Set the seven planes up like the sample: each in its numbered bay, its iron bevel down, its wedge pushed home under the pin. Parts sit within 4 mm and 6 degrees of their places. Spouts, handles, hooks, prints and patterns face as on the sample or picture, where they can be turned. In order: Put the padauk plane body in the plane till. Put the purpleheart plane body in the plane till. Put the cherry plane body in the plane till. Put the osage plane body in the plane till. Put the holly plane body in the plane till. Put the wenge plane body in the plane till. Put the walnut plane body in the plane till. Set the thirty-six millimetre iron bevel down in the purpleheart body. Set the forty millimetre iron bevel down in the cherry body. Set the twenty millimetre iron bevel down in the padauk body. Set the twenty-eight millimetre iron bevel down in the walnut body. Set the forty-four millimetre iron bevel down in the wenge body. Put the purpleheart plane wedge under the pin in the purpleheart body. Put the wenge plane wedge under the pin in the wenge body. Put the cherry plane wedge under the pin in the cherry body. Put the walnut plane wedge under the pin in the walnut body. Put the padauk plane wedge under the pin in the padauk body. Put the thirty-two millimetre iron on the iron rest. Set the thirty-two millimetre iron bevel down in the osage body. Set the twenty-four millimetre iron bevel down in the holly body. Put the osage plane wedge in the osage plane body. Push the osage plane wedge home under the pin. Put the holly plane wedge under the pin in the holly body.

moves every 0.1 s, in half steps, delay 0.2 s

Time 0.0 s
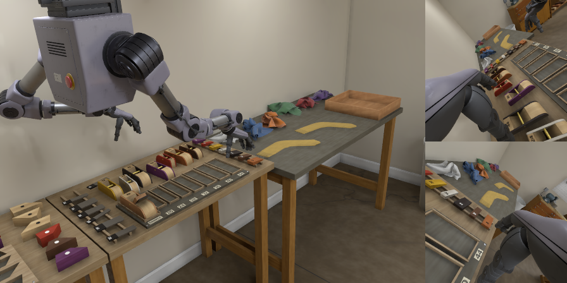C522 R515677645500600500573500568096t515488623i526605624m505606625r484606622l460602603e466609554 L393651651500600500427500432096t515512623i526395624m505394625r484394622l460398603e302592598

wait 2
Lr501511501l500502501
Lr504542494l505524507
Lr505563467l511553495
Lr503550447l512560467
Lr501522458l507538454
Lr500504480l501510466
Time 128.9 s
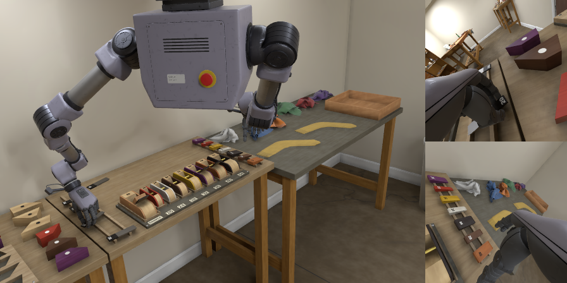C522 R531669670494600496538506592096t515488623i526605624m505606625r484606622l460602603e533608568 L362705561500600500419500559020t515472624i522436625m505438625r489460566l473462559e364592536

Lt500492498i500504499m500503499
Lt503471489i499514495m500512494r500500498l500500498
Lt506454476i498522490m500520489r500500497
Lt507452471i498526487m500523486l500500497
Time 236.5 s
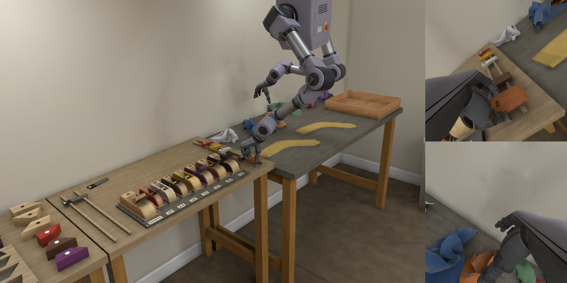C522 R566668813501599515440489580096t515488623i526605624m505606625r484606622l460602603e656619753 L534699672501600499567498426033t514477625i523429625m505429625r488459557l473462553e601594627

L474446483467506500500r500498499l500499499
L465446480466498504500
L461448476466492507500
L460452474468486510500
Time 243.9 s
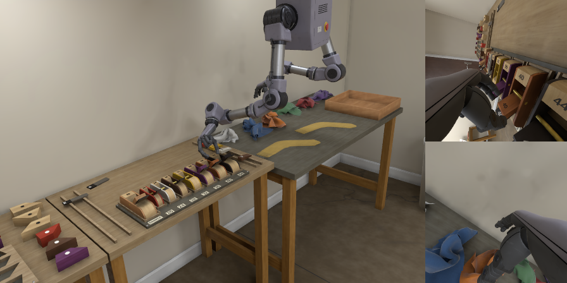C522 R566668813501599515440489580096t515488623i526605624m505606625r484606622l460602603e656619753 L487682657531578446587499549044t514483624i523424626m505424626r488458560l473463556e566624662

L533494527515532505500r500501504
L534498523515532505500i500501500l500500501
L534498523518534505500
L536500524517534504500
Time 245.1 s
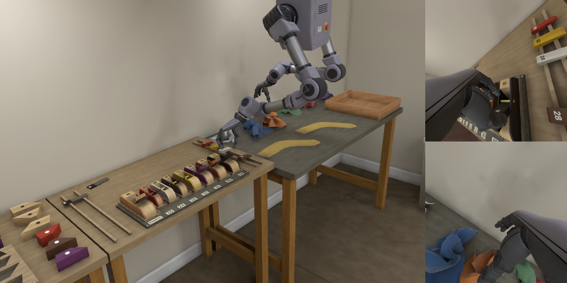C522 R566668813501599515440489580096t515488623i526605624m505606625r484606622l460602603e656619753 L507682673494595470598500478040t515481624i523426626m505426626r489460566l473462559e599610645

L532510520517534492500
L529512520516534494500
L530514518516532491500
L529516517516532491500
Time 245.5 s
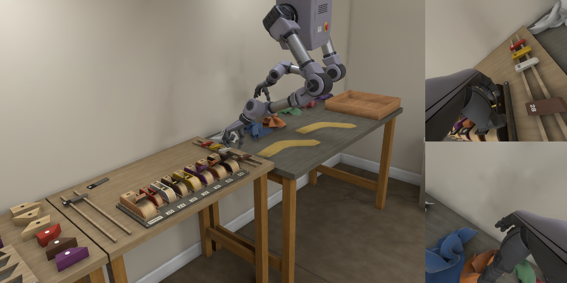C522 R566668813501599515440489580096t515488623i526605624m505606625r484606622l460602603e656619753 L515684679492599485587500451040t515481624i523426626m505426626r489460566l473462559e603603637

L526520517515532489500
L523520517512530489500
L514516512509522492500
L508512506506514495500
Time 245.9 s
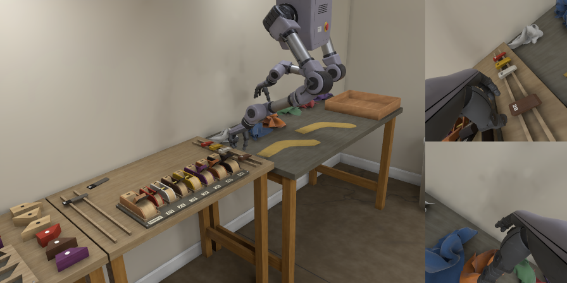C522 R566668813501599515440489580096t515488623i526605624m505606625r484606622l460602603e656619753 L521689683498600497573500432040t515481624i523426626m505426626r489460566l473462559e600600633

L503506503503508497500
L501502501
hold
hold
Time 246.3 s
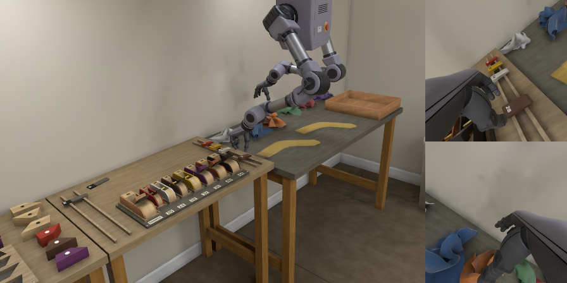C522 R566668813501599515440489580096t515488623i526605624m505606625r484606622l460602603e656619753 L522690685500600500568500427040t515481624i523426626m505426626r489460566l473462559e598600631

L500522500
L500542500501500499500
L501546501501498499500
L500538500
L500534500
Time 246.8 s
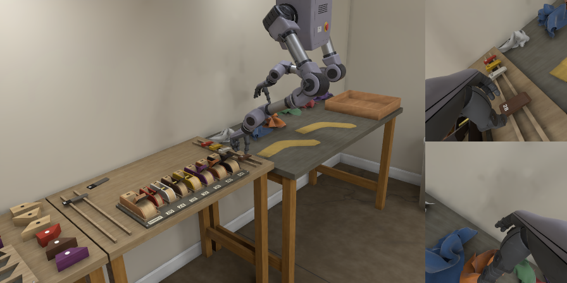C522 R566668813501599515440489580096t515488623i526605624m505606625r484606622l460602603e656619753 L522696685500600500568500427040t515481624i523426626m505426626r489460566l473462559e597604635

L500526500
L501516499
hold
L500500500
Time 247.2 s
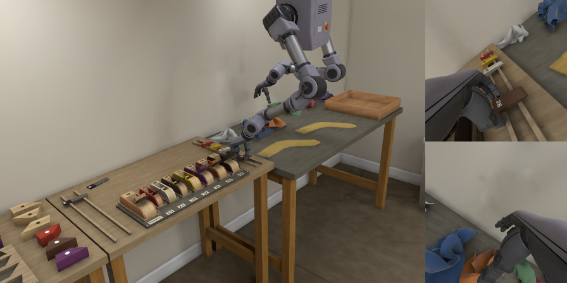C522 R566668813501599515440489580096t515488623i526605624m505606625r484606622l460602603e656619753 L522702685500600500569500427040t515481624i523426626m505426626r489460566l473462559e596606638

Lt500499500i500503500m500502500
Lt500495500i499506500m500506500
hold
Lt500495500i499506500m500506500
Lt500496500i499506500m500506500
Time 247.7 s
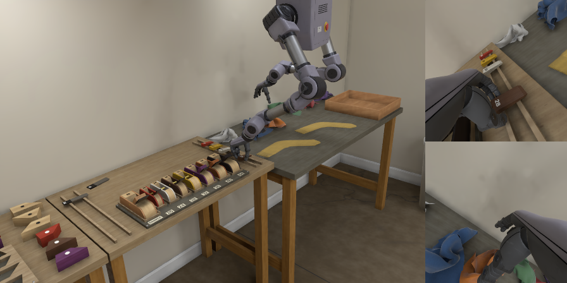C522 R566668813501599515440489580096t515488623i526605624m505606625r484606622l460602603e656619753 L522703685500600500569500427037t515480624i523429626m505428626r489460566l473462559e596607638

Lt500496500i499506500m500506500
Lt500501500i500502500m500506500
Lt501489498i499506498m500505498
Lt503468488i499516494m500513493r500500498l500500498
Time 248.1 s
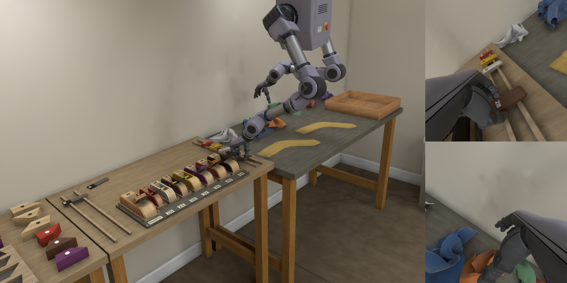C522 R566668813501599515440489580096t515488623i526605624m505606625r484606622l460602603e656619753 L522703685500600500569500427026t515476625i522435626m505435626r489460566l473462559e596607638

Lt506451475i498524489m500521487r500500497
Lt507449471i498527488m500524487l500500497
Lt508449471i498528487m500525486r500500497
Lt508450471r500500497l500500498
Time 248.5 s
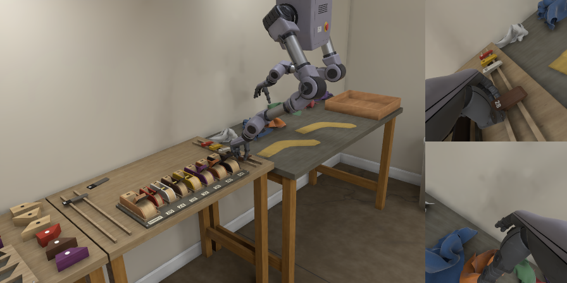C522 R566668813501599515440489580096t515488623i526605624m505606625r484606622l460602603e656619753 L522703685500600500569500427022t514473624i522437625m505437625r489460564l473462558e596607638

Lm500526486l500500498
Lt509450471r500500497l500500498
L500496500
L500478500r500499497l500499498
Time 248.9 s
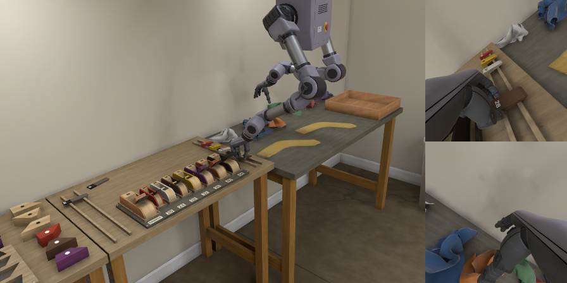C522 R566668813501599515440489580096t515488623i526605624m505606625r484606622l460602603e656619753 L522703685500600500569500427021t513473624i522437625m505436625r489460560l473462555e596607638

L500454500
L500428500
L500406500r500499499l500499498
L499398499
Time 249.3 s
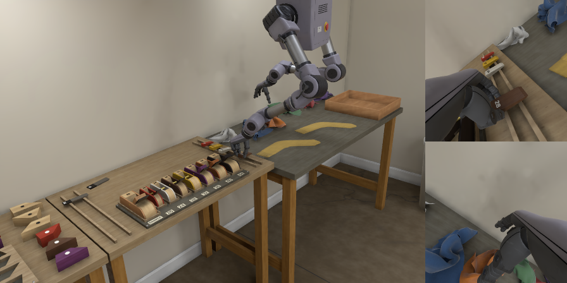C522 R566668813501599515440489580096t515488623i526605624m505606625r484606622l460602603e656619753 L522698685500600500569500427021t513473624i522437625m505436625r488459557l473462553e597604635

L499398499
L500416500
L500442500
L500470503
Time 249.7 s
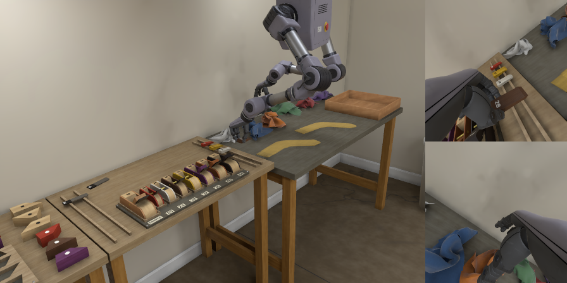C522 R566668813501599514440489580096t515488623i526605624m505606625r484606622l460602603e656619753 L522674684500600500569500427021t513473624i522437625m505436625r488458556l472461551e595589620

L500490500
hold
hold
hold
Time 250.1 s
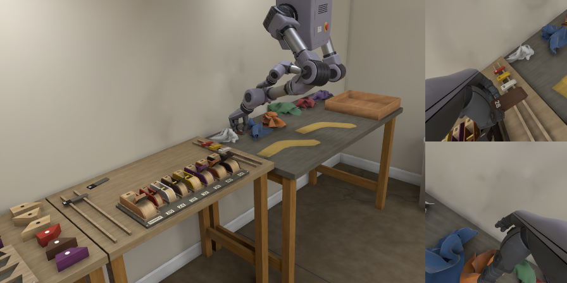C522 R566668813501599515440489580096t515488623i526605624m505606625r484606622l460602603e656619753 L522668685500600500569500427021t513473624i522437625m505436625r488458556l472461551e593586617

Lt510450470r500499499l500499500
B499502497
B497508487
B494516473
B490525460
